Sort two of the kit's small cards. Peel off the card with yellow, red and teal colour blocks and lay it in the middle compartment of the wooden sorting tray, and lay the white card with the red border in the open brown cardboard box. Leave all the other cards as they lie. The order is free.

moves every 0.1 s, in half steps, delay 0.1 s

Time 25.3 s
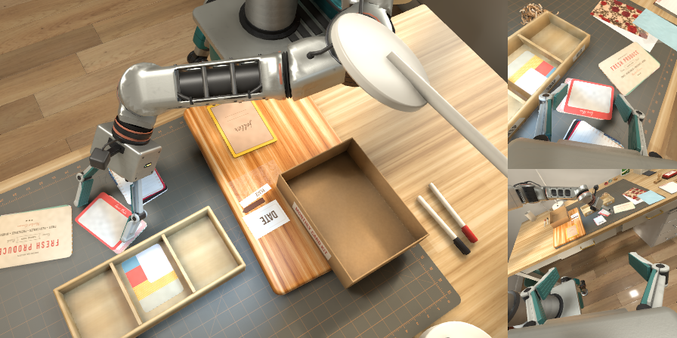C562 R419623470533559426406512468144e408636584 L440688318465578448419502558105e544616359

hold
hold
L500504500500498500495
hold
hold
L500504502502500502497
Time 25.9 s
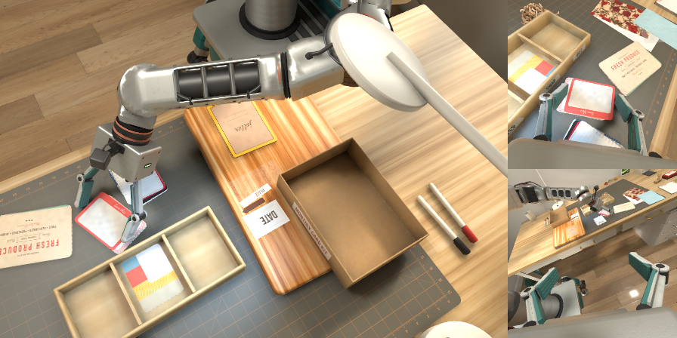C562 R419623470533559426406512468144e408636584 L440689318465578448418503558101e544617359

hold
hold
hold
L500502502504500506500
L502498500508500510500
L502498500508500510500
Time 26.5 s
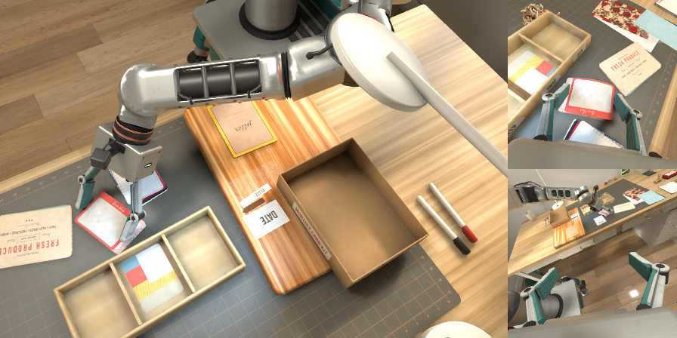C562 R419623470533559426406512468144e408636584 L440689318465578448418502558098e544617359

hold
hold
L500504502502500502500
hold
L500504502502500502490
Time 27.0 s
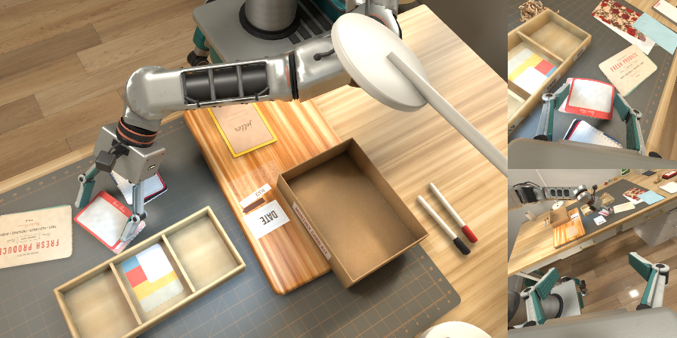C562 R419623470533559426406512468144e408636584 L440688318461578450418497558098e546616359

L500504502502500502490
L500504502502500500490
hold
L500506502502500500490
L500506500502500502490
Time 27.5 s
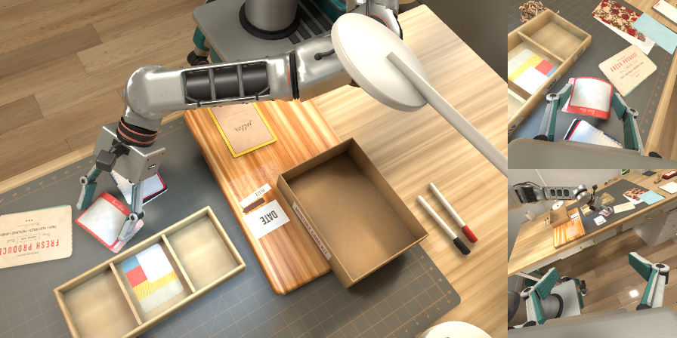C562 R419623470533559426406512468144e408636584 L440688318462578450419497558089e546616359

L500506500502500502490
L500506502502500502490
L498508502502500502492
hold
L500508502504500500490
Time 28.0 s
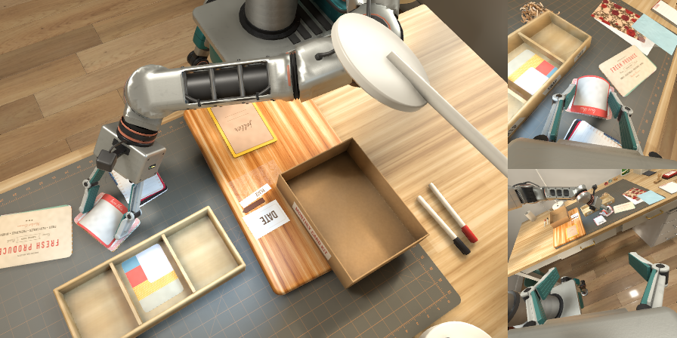C562 R419623471533559426406512468144e408636584 L440687318461577450418497558072e547616359

L500508502504500500505
L498506502504500500509
L498494502
L500476500500500500500
L500450500498500498500
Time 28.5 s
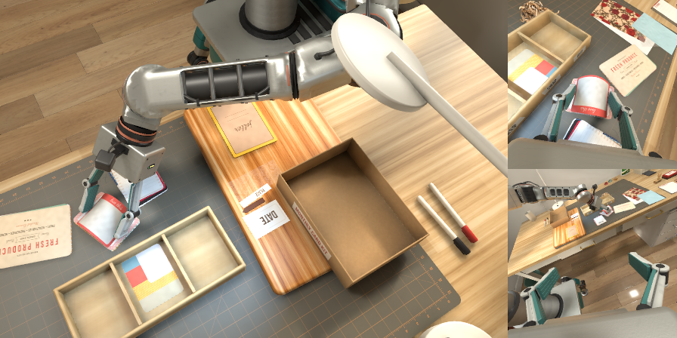C562 R419623470533559426406512468144e408636584 L440687318462578451418497558074e546616359

L500432500496500496500
L502446500
L502472500498500496500
hold
hold
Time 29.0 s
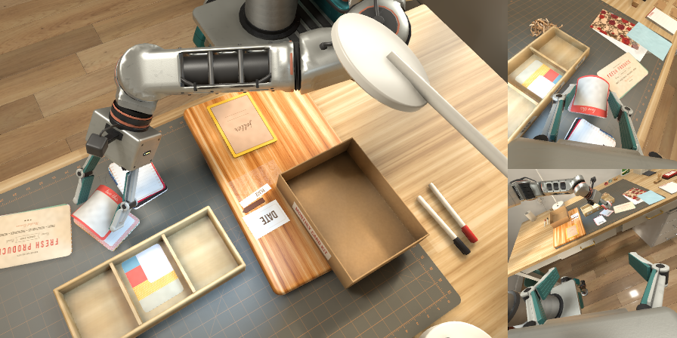C562 R419623470533559426406512468144e408636584 L440677318463578449418500558074e547612357

hold
L524478500
L550458501500502500500
L584442500
L606444504500504502500
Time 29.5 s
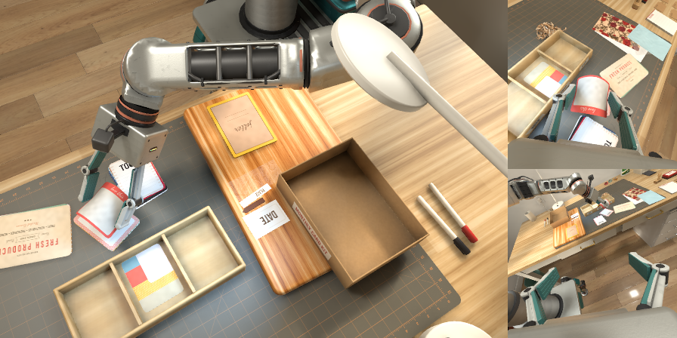C562 R419623470533559426406512468144e408636584 L445673318463578449419500558074e550610357

L622454503498504502500
L630464503
L632470503498504500500
L632474503500504500500
L634480503500506502500
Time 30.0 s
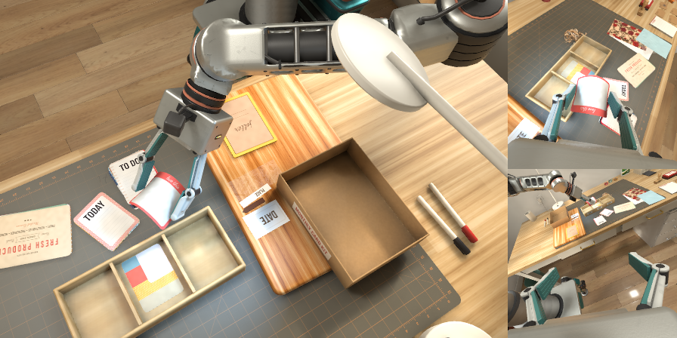C562 R419623470533559426406512468144e408636584 L471664319461576448420500561074e577600357

L634484503
L634488503498506502500
L634492505e605426560
L634494505498504500500
L634496505498504502500
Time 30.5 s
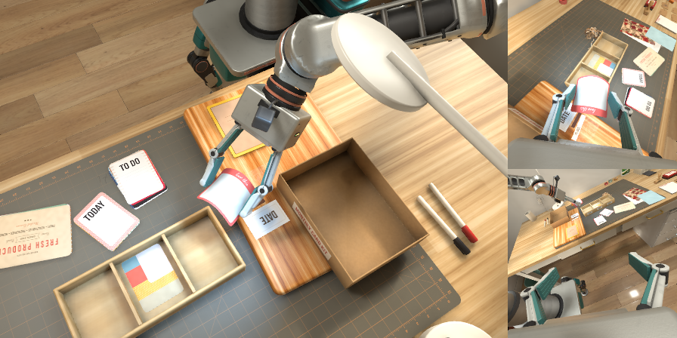C562 R419623470533559426406512468144e408636584 L500661319458575449423500563074e603584366

L634498503
L634502503500504502500
L634504503500504500500
L634508505500506500500
L632510505
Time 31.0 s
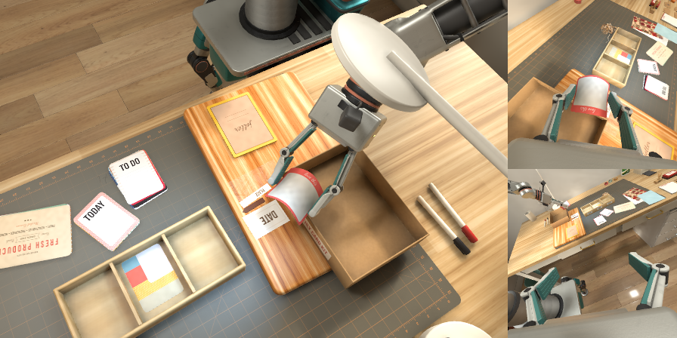C562 R419623470533559426406512468144e408636584 L529660320455574449425500566074e621569383

L626514503498504500500
L612520504
L592522502
L558518503
hold
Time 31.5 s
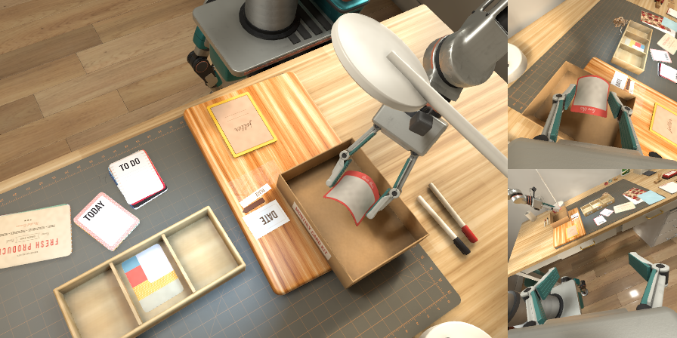C562 R419623470533559426406512468144e408636584 L553664321454573450426500567074e630561397

L506502500
hold
hold
L498526502500498500500
L496552504e522574502
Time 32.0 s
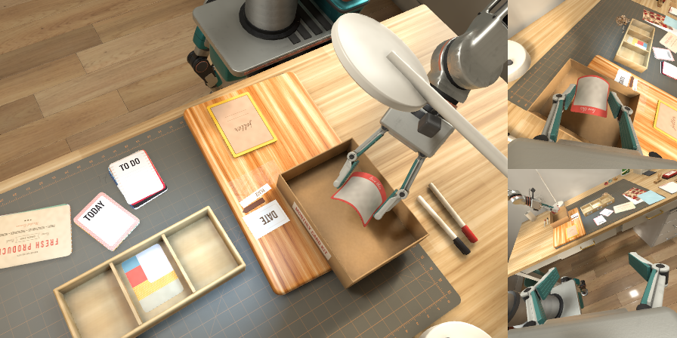C562 R419623470533559426406512468144e408636584 L555665321454573450426500567074e630561398

L496576504e526600501
L498578502e522602504
L500568502e512578500
L498550502e508560502
L500530502
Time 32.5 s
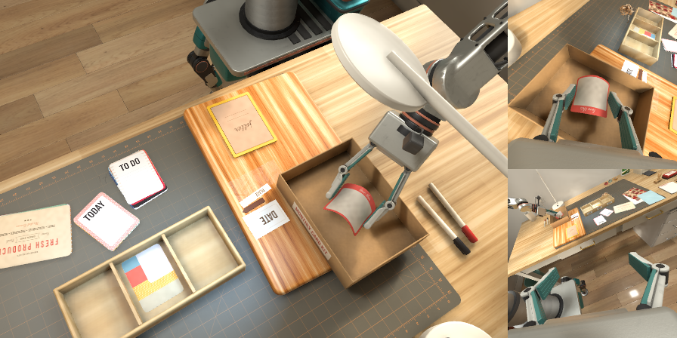C562 R419623470533559426406512468144e408636584 L554679322454573449426500567074e635578399

hold
hold
L500500500
hold
L500500498500500500534
hold
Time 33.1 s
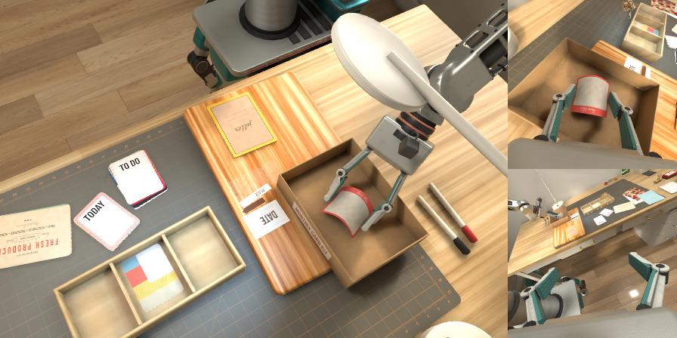C562 R419623470533559426406512468144e408636584 L554682322455573449426500567074e635583399

hold
hold
L500498500
L500484502
L502466502
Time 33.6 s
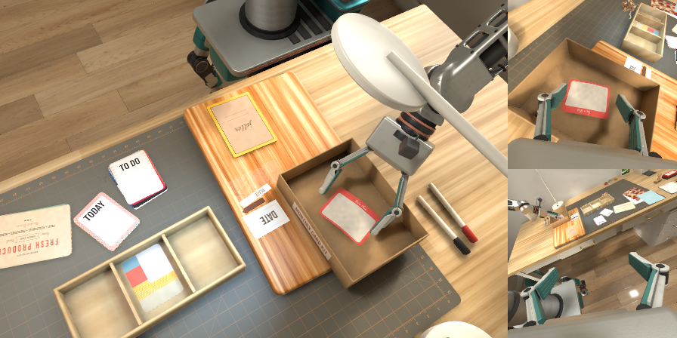C562 R419623470533559426406512468144e408636584 L554682322455573449426500567108e635583399

L504440506
L510418512
L520402524
L531396535
L541404547
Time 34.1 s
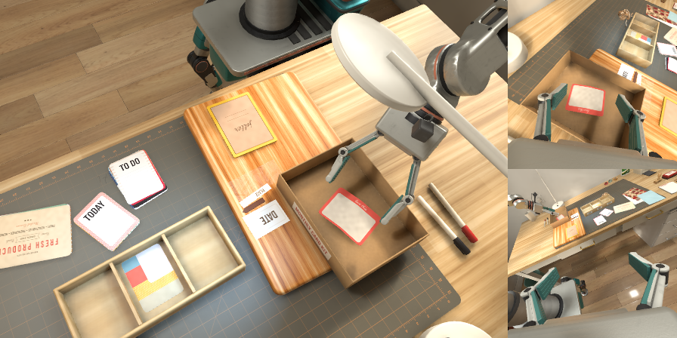C562 R419623470533559426406512468144e408636584 L556669324455573449425500567108e635570403

L547416553
L549436555
L545452551
L531472535
hold
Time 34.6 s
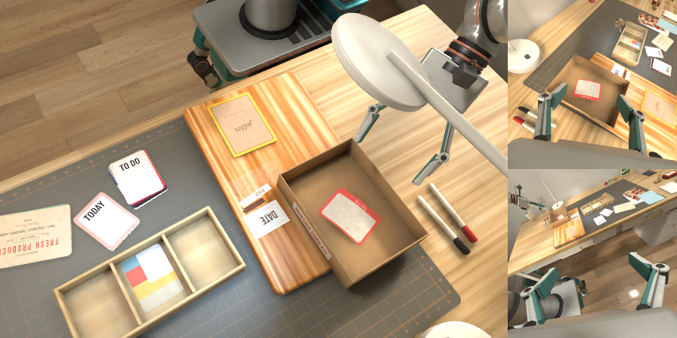C562 R419623470533559426406512468144e408636584 L566652335455573449425500567108e633546416

hold
hold
hold
hold
hold
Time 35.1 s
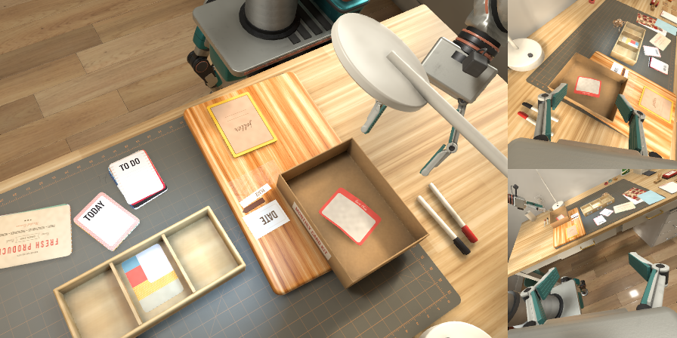C562 R419623470533559426406512468144e408636584 L568650337455573449426500567108e631542418

hold
hold
hold
hold
hold
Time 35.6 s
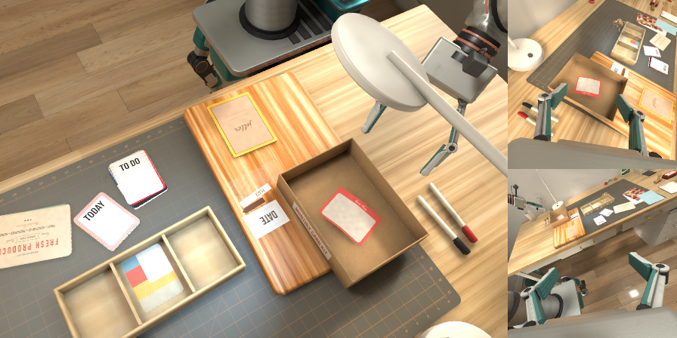C562 R419623470533559426406512468144e408636584 L568650337455573449426500567108e631542418

done
